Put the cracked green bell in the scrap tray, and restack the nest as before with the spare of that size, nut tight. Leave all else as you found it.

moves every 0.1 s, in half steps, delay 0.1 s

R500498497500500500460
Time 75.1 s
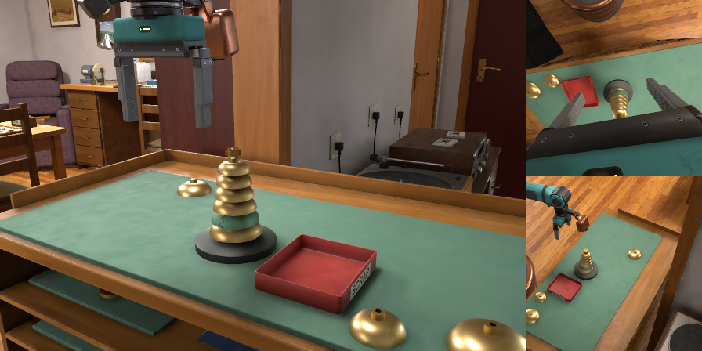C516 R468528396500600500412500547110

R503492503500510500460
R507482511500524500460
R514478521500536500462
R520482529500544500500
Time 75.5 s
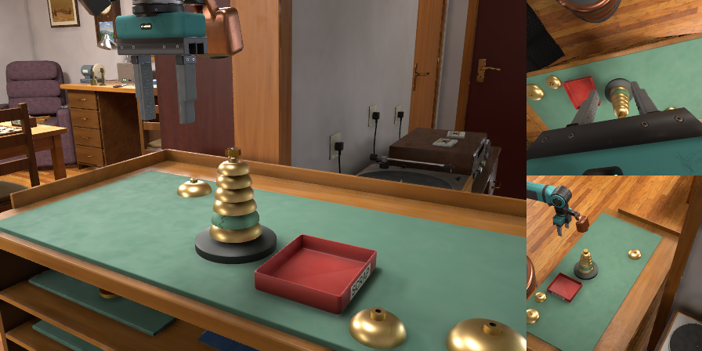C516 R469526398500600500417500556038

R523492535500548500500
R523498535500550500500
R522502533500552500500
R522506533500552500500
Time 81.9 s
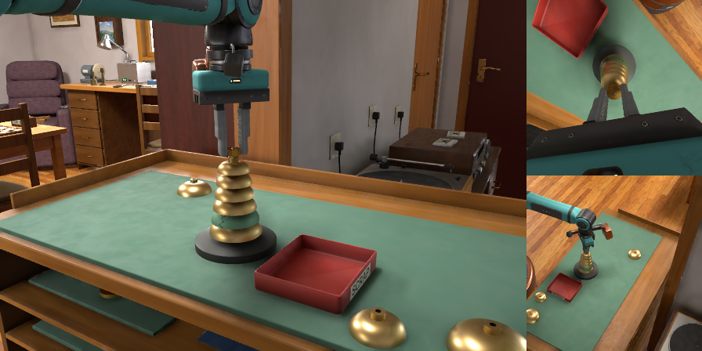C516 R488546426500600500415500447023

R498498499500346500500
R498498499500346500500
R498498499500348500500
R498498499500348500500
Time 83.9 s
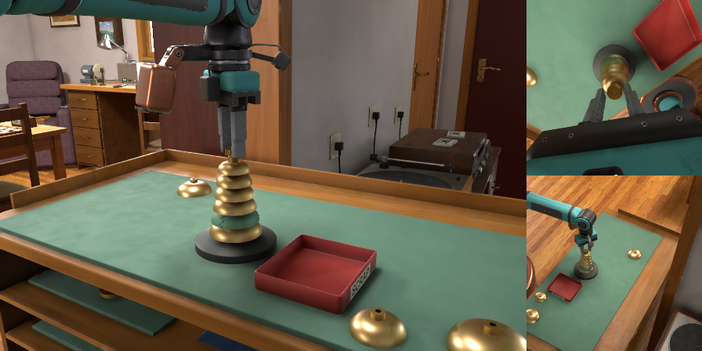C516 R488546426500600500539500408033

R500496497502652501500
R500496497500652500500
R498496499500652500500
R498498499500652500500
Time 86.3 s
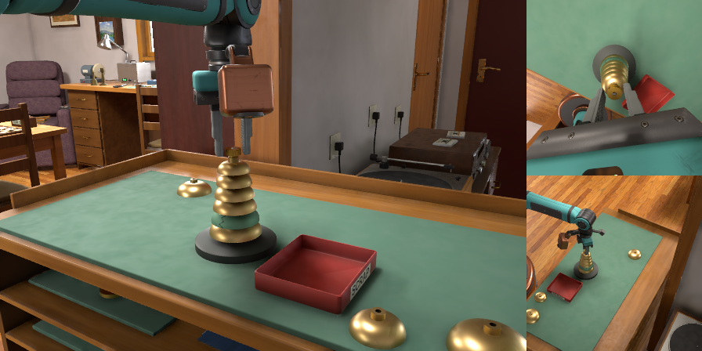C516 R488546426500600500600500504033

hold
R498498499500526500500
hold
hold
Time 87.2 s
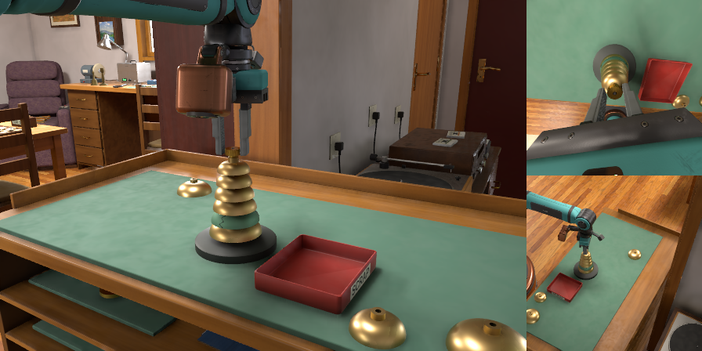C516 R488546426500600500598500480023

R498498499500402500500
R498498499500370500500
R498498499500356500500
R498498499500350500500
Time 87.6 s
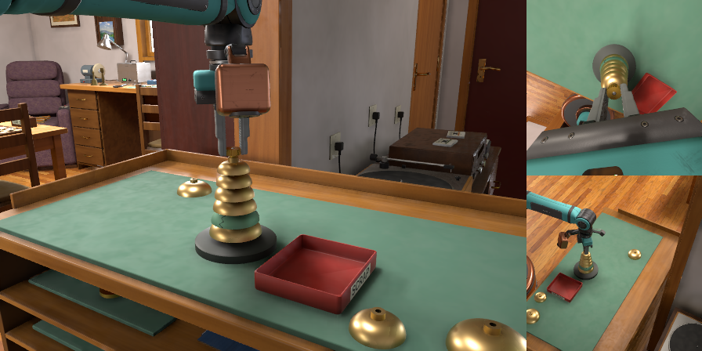C516 R488546426500600500596500530023

R498498499500350500500
R498498499500348500500
R498498499500348500500
R498498499500348500500
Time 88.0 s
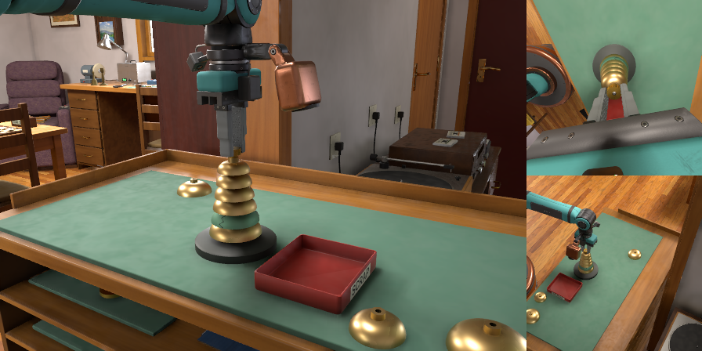C516 R488546426500600500534500594023

R498498499500348500500
R498498499500348500500
R498498499500348500500
R498498499500348500500
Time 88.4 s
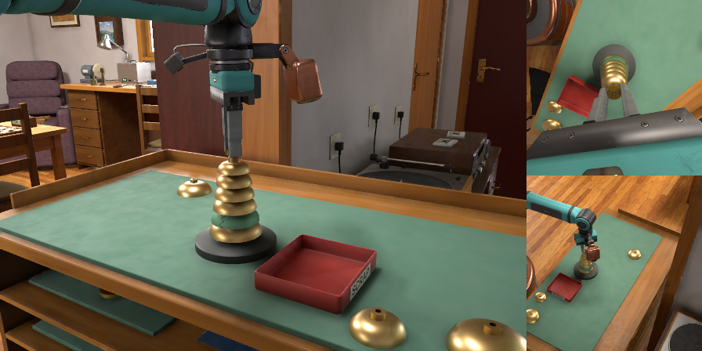C516 R488546426500600500453500588023

R498498499500348500500
R498498499500348500500
R498498499500348500500
R498498499500348500500
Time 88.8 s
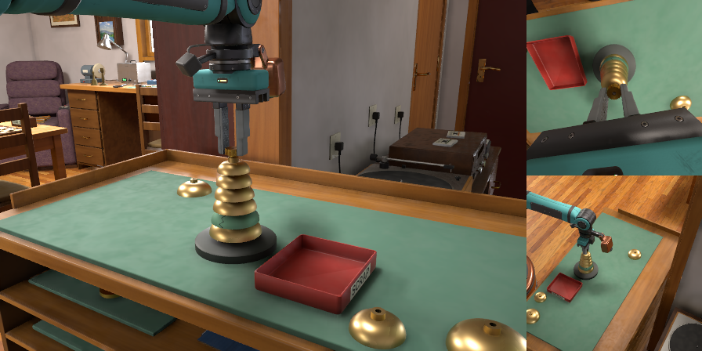C516 R488546426500600500403500525023

R498498499500348500500
R498498499500348500500
R498500499500348500500
R498500499500348500500
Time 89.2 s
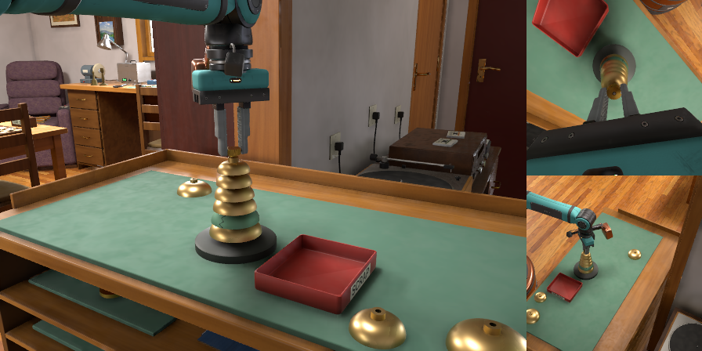C516 R488546426500600500416500446023

R498500499500348500500
R498500499500348500500
R498500499500348500500
R498500499500348500500
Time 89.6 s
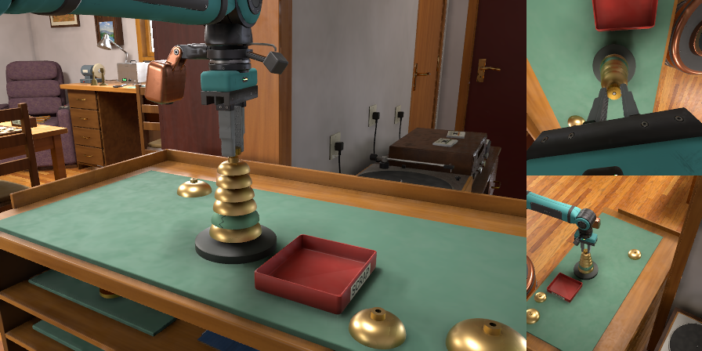C516 R488546426500600500483500401023

R498500499500348500500
R498500499500348500500
R498500499500356500500
R498500499500394500500
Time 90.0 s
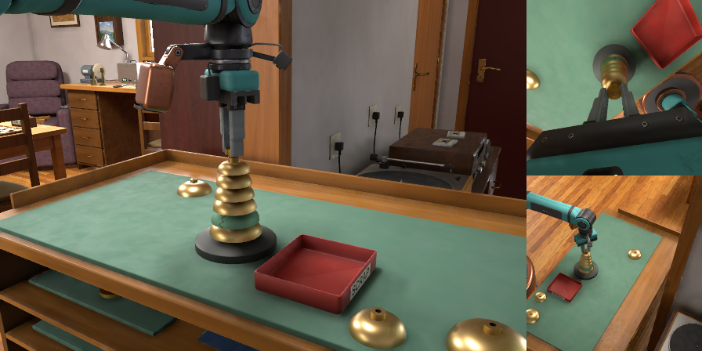C516 R488546426500600500561500421023

R498500499500438500500
hold
hold
hold
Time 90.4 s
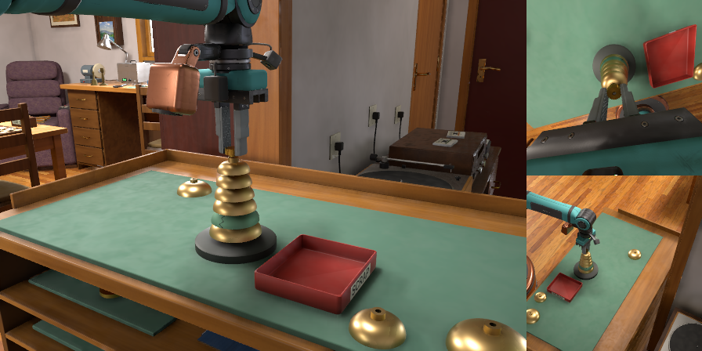C516 R488545426500600500580500440023

hold
R498500499500506500510
R498500499500520500500
R498500499500556500500
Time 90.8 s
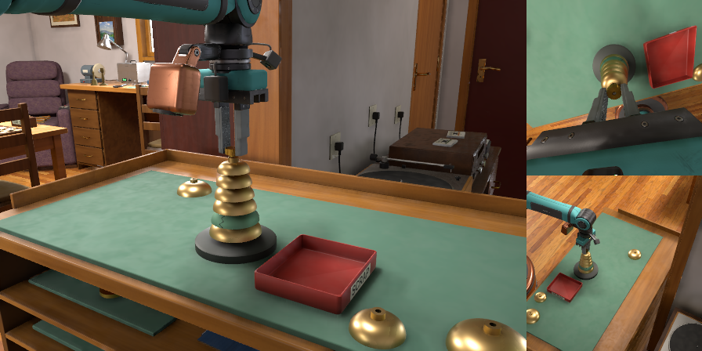C516 R488546426500600500578500438033

R500498497500594500500
R500496497500622500500
R500496497500636500500
R500498497500642500500
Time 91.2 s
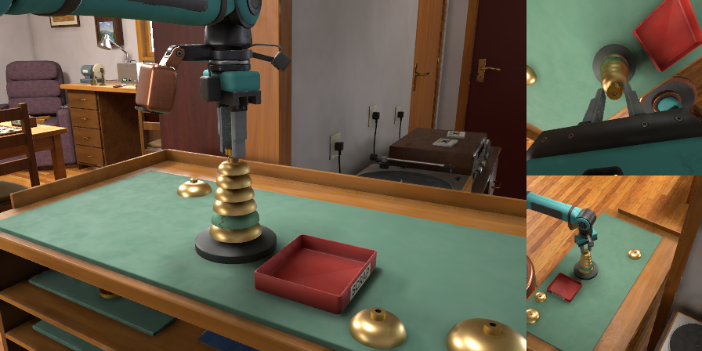C516 R488546426500600500532500405033

R500498497500644500500
R500498497500644500500
R500498497501644498500
R498498499501644498500
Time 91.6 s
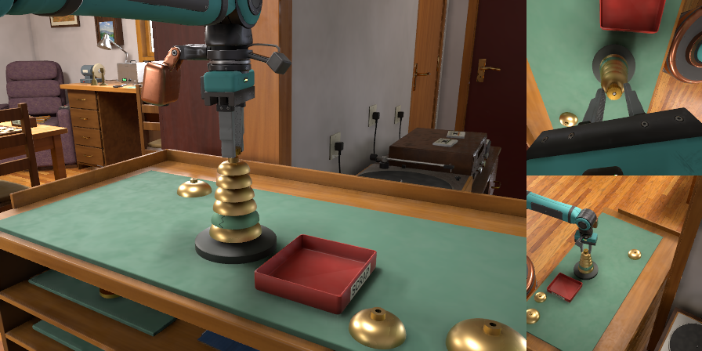C516 R488546426500600499456499410033

R498498499501644498500
R498496499503644500500
R500496497502644501500
R500496497500644500500
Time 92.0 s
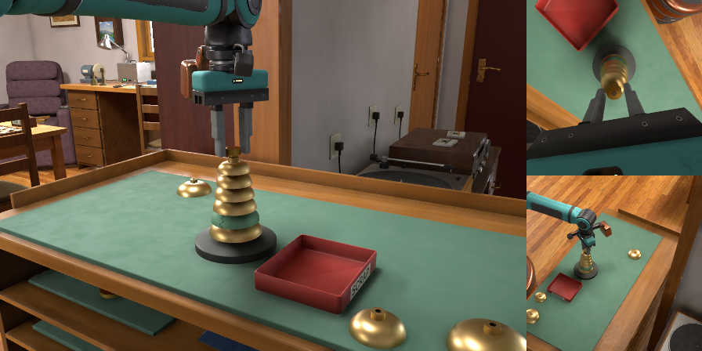C516 R488546426500600500405500468033

R500498497500642500500
R500498500500642500500
R498498499501644498500
R498498499500644500500
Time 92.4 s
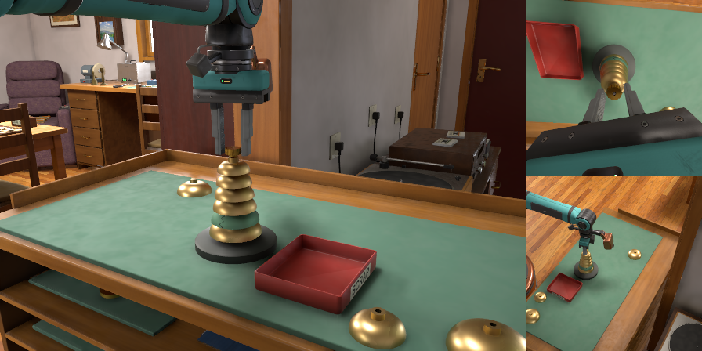C516 R488546426499600500410499544033

R500498497498644499500
R500498497498644499500
R500498497498644499500
R498496499500644500500
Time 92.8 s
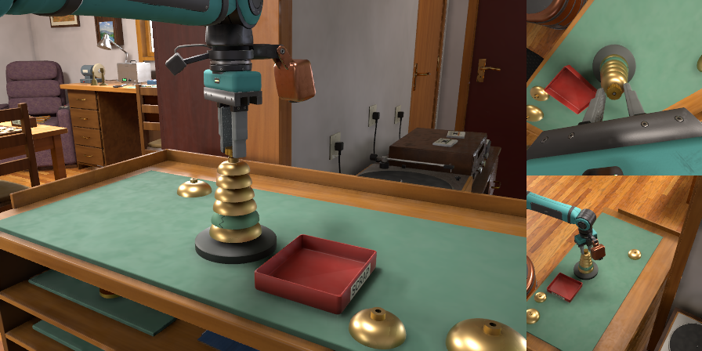C516 R488546426500600500468500595033

R498496499500644500500
R498498499500644500500
R500498497500644500500
R500498497498644499500
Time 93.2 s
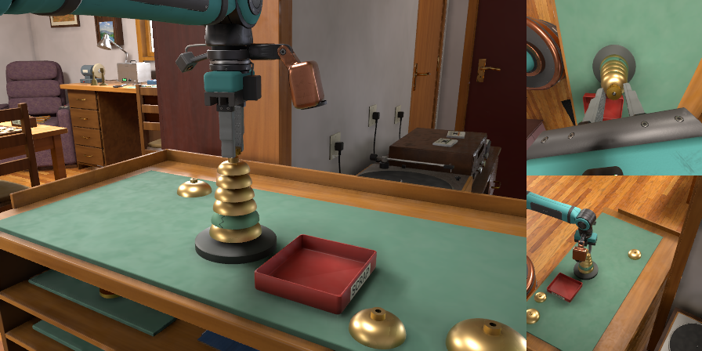C516 R488546426500600500544500590033

R500496497498644499500
R500498500500644500500
R500498500500636500500
R498498499500600500500
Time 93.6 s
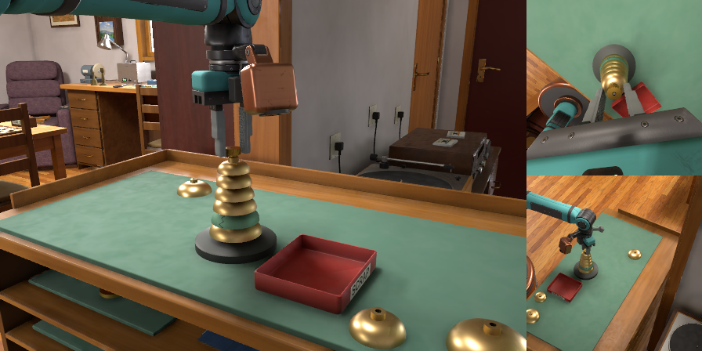C516 R488546426500600500594500533033

hold
hold
hold
hold
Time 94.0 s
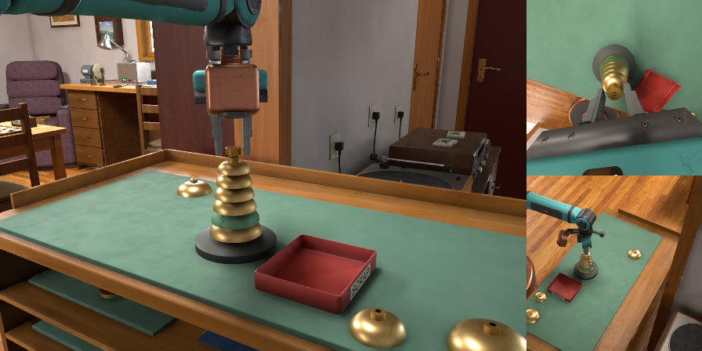C516 R488546426500600500600500509033

hold
R500498497500494500467
R500498497500482500500
R500498497500446500500
R500498497500408500500
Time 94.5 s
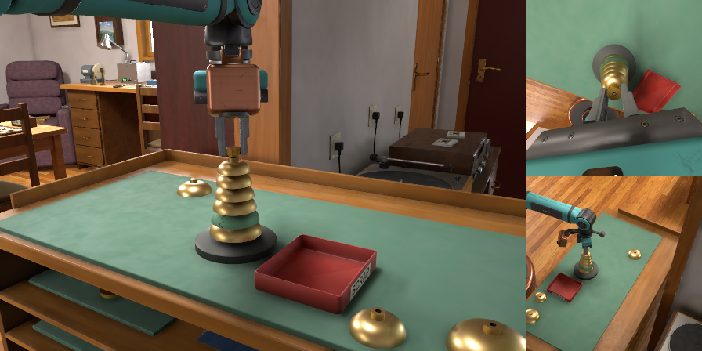C516 R488546426500600500599500514023

R500496497500378500500
R500496497500364500500
R500496497500358500500
R498496499500356500500
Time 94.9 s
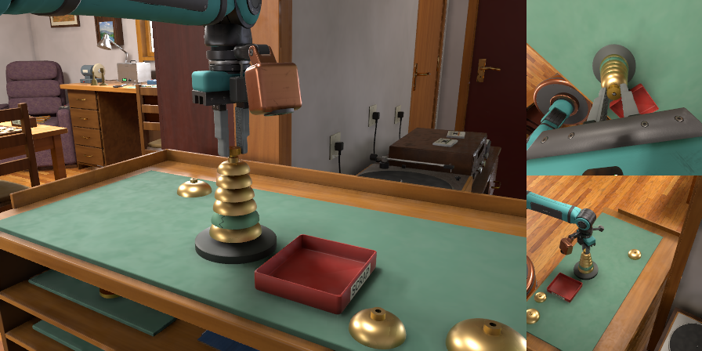C516 R488546426500600500571500570023

R498496499500354500500
R498496499500354500500
R500496497500356500500
R500496497500356500500
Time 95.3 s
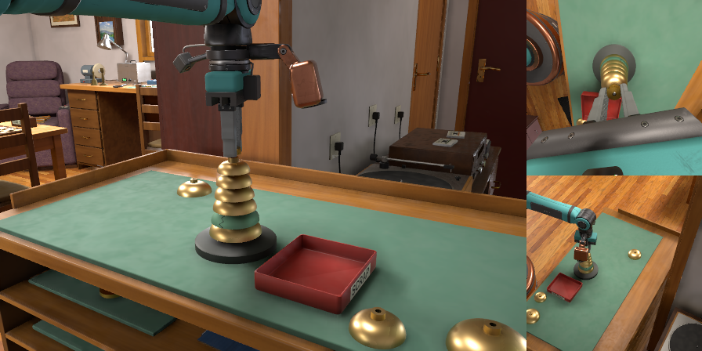C516 R488546426500600500500500600023

R501496498500356500500
R500496500500354500500
R500496500500354500500
R500496500500354500500
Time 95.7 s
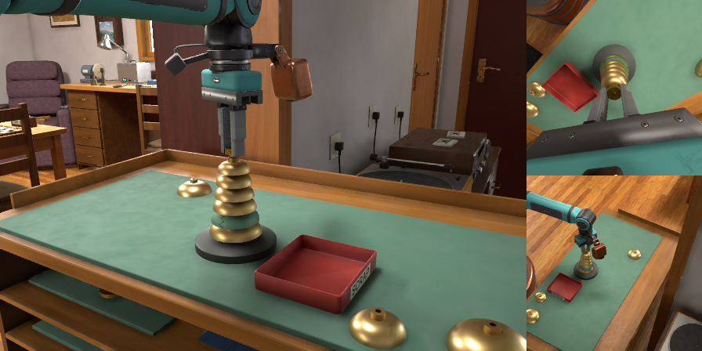C516 R488546426500600500429500571023

R498496499500356500500
R498496499500356500500
R498496499500356500500
R498496499500354500500
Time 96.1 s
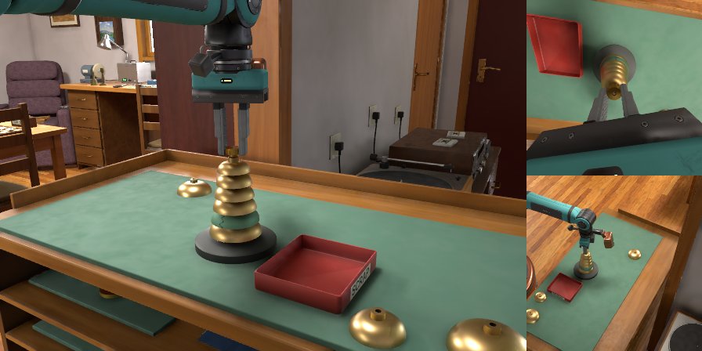C516 R488546426500600500400500499023

R498496499500354500500
R498496499500354500500
R498496499500356500500
R498496499500356500500
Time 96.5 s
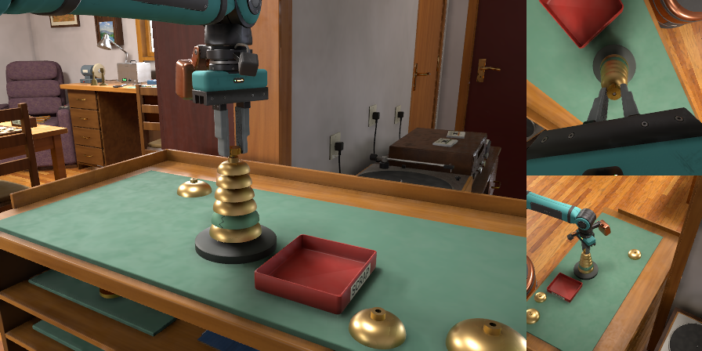C516 R488546426500600500430500428023

R498496499500356500500
R498496499500362500500
R498496499500398500500
hold
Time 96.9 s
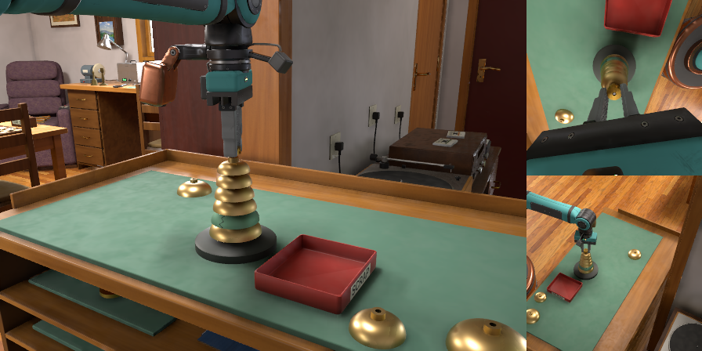C516 R488546426500600500500500400023

hold
hold
hold
hold
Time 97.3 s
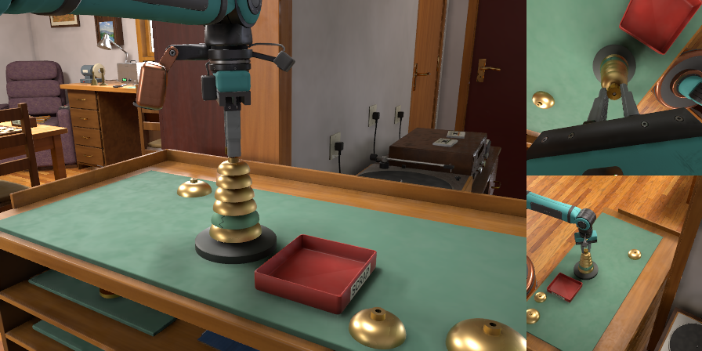C516 R488546426500600500517500401023

R498496499500504500510
R498496499500518500500
R498496499500554500500
R500498497500592500500
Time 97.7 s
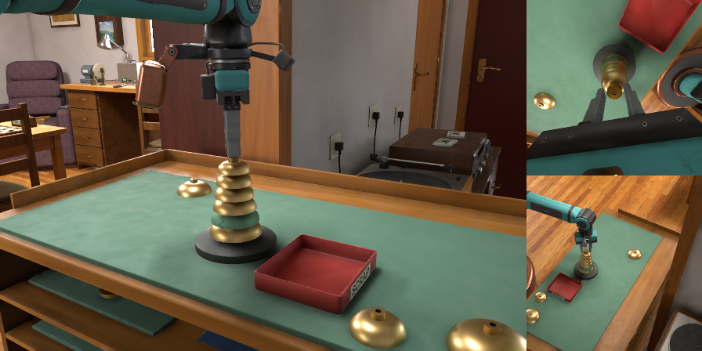C516 R488545426500600500507500400033

R500498497500620500500
R500498497500634500500
R500498497500640500500
R500498497500642500500
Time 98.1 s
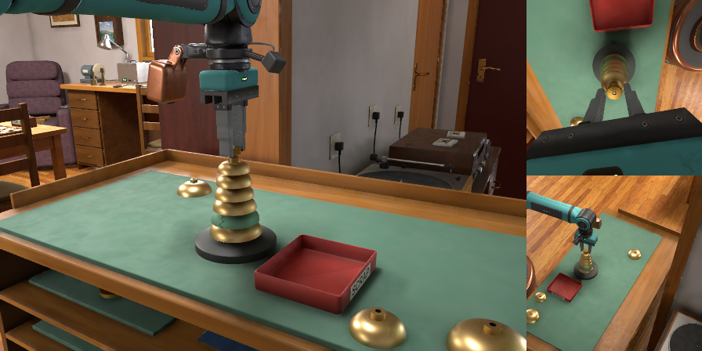C516 R488545426500600500443500418033

R500498497500642500500
R498498499501642498500
R498498499501642498500
R498498499501642498500
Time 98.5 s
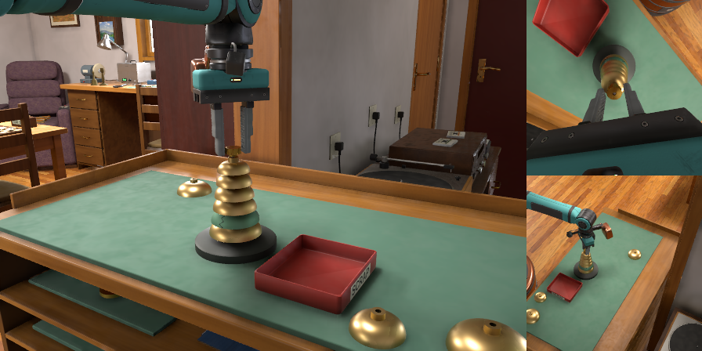C516 R488545426500600500402500482033

R500498497500642500500
R500498497500642500500
R500498497500642500500
R498498499501642498500
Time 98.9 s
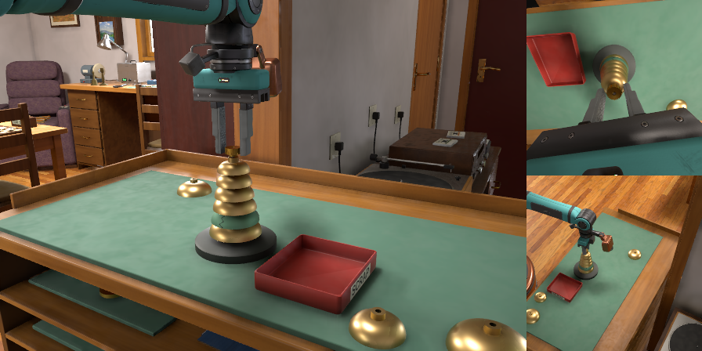C516 R488546426499600500417500556033

R498496499501642498500
R498496499500642500500
R498496499500642500500
R501498498500642500500
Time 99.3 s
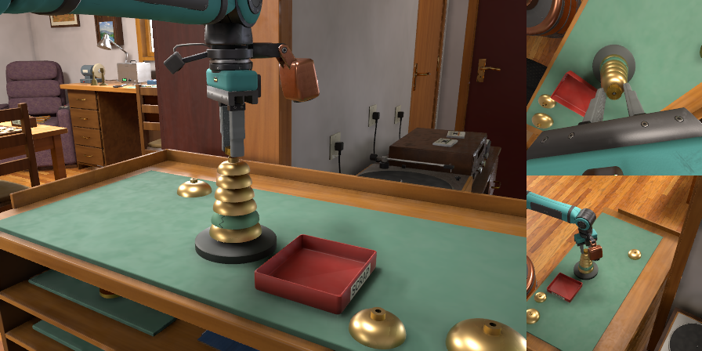C516 R488545426500600500480500598033

R501498498498642499500
R500498497498642499500
R498498499500642500500
R498498499500644500500
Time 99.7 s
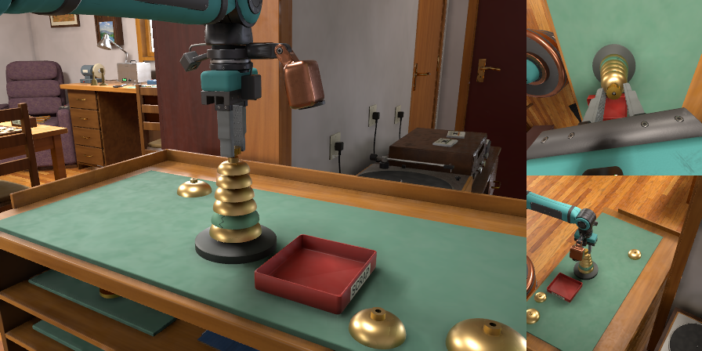C516 R488546426500600500554500584033

R498498499500644500500
R498498499499642502500
R498498499499642502500
R500496497500634500500
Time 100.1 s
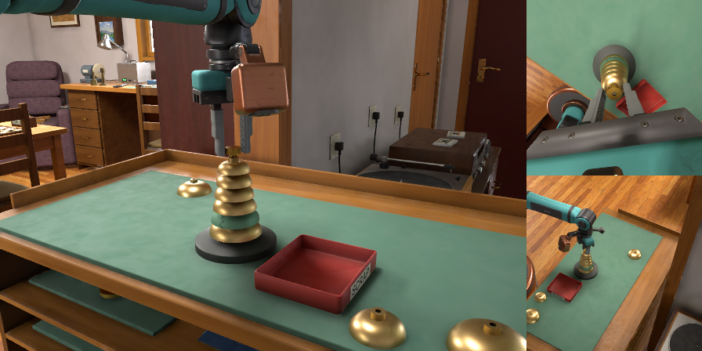C516 R488546426500600500598500521033

R500496497500600500500
hold
hold
hold
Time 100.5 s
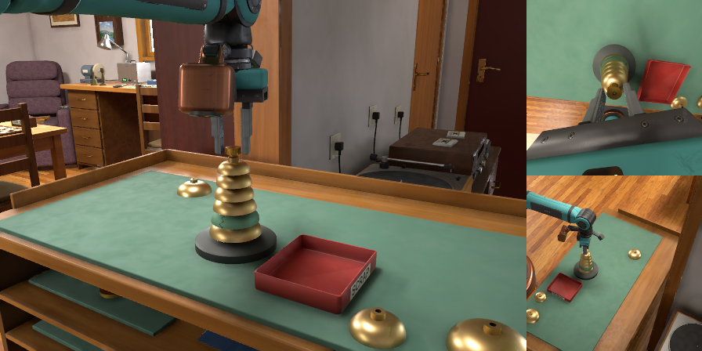C516 R488545426500600500598500479033

hold
hold
R500498497500494500467
R500498497500482500500
R498498499500444500500
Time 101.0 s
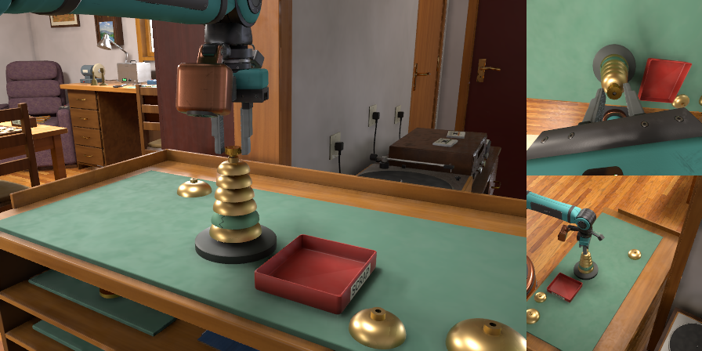C516 R488545426500600500598500479023

R498498499500404500500
R498498499500372500500
R498498499500356500500
R498498499500350500500
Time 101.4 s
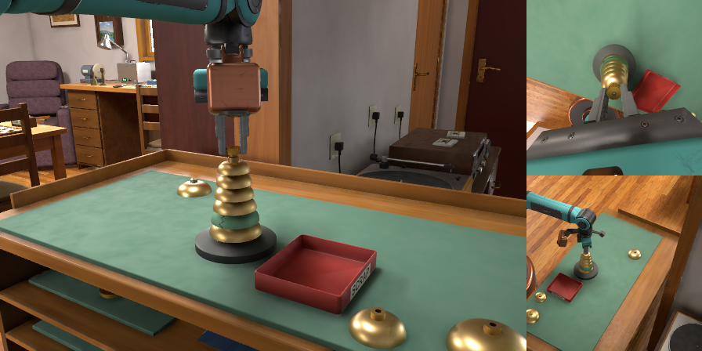C516 R488545426500600500596500529023

R498498499500348500500
R498498499500348500500
R498498499500348500500
R498498499500348500500
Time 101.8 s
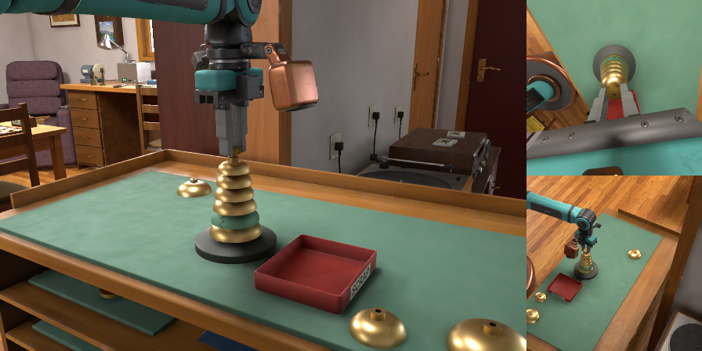C516 R488545426500600500543500590023

R498498499500348500500
R498498499500348500500
R498498499500348500500
R498498499500348500500
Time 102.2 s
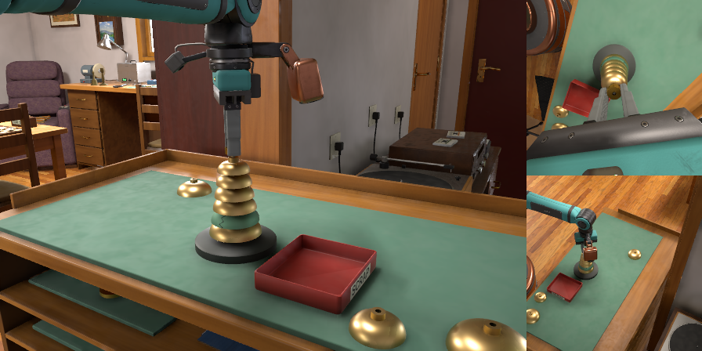C516 R488545426500600500463500593023

R498498499500348500500
R498498499500348500500
R498498499500348500500
R498498499500348500500
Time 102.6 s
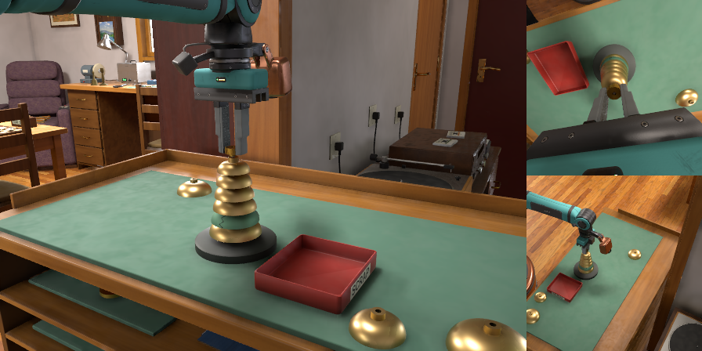C516 R488545426500600500406500535023

R498498499500348500500
R498498499500348500500
R498498499500348500500
R498498499500348500500
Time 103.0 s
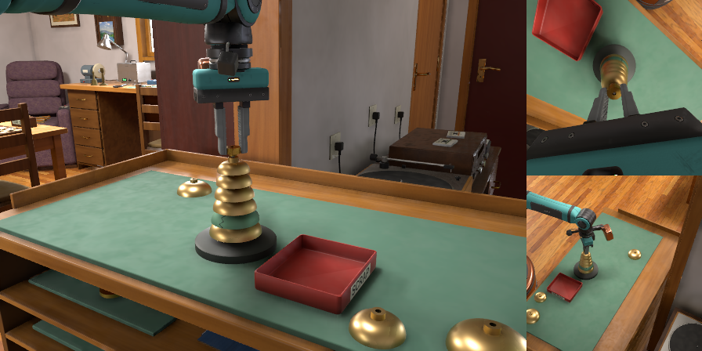C516 R488545426500600500411500455023

R498498499500348500500
R498498499500348500500
R498498499500348500500
R498498499500348500500
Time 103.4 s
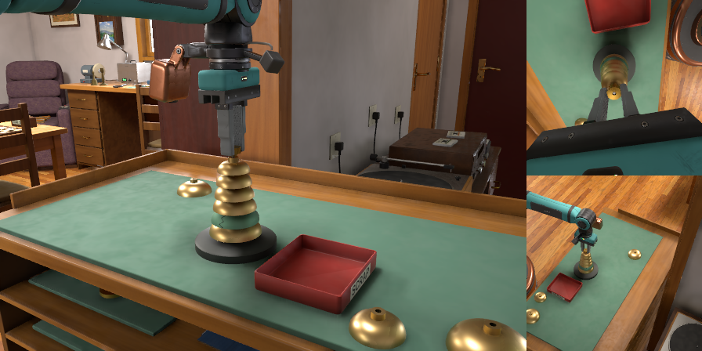C516 R488545426500600500463500407023

R498498499500348500500
R498498499500348500500
R498498499500356500500
R498498499500394500500
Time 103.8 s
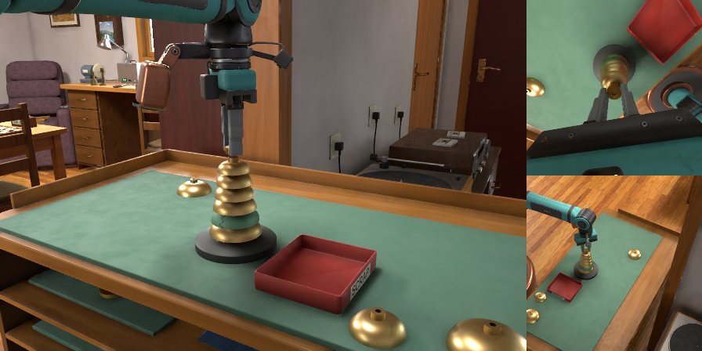C516 R488545426500600500553500415023

hold
hold
hold
hold
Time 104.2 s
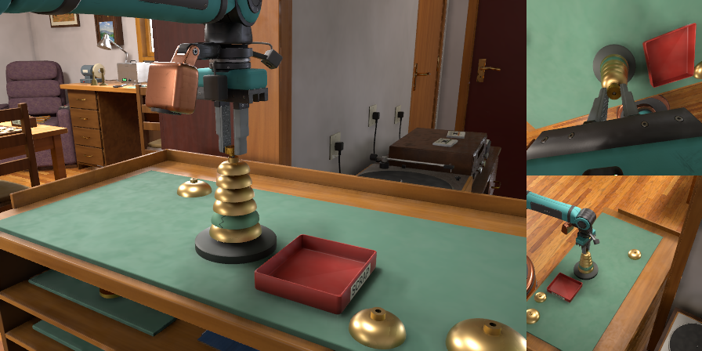C516 R488545426500600500579500439023

hold
R498498499500504500510
R498498499500518500500
R498498499500554500500
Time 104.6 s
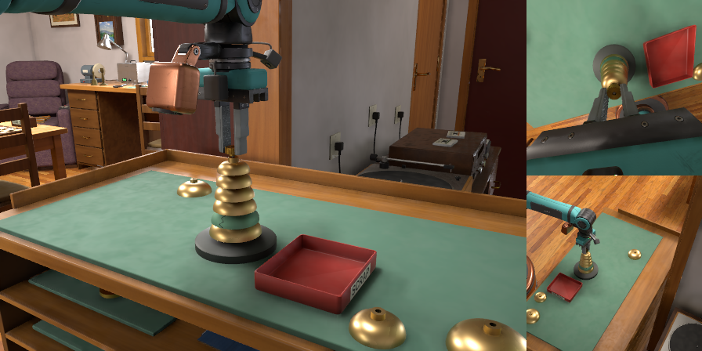C516 R488545426500600500579500438033

R500496497500592500500
R500496497500622500500
R500496497500636500500
R500498497500642500500
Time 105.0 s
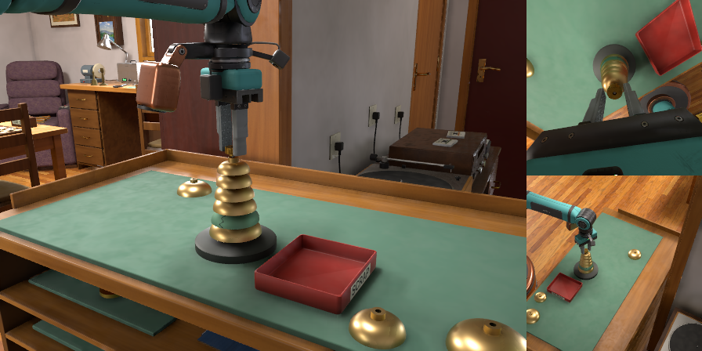C516 R488545426500600500541500409033

R500498497500644500500
R500498497500644500500
R500498497502644501500
R498498499501644498500
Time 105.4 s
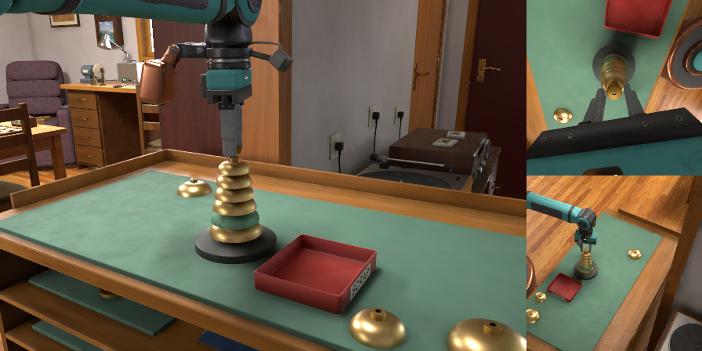C516 R488545426500600499465499406033

R498498499501644498500
R498498499501644498500
R500498497500644500500
R500496497500644500500
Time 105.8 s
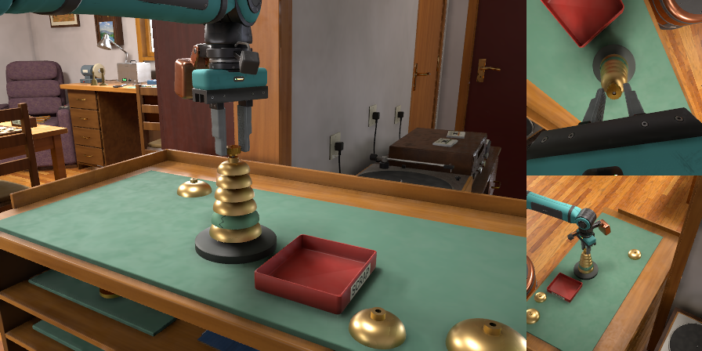C516 R488545426500600500409500459033

R500496497500642500500
R498498499501642498500
R498498499501644498500
R498498499501644498500
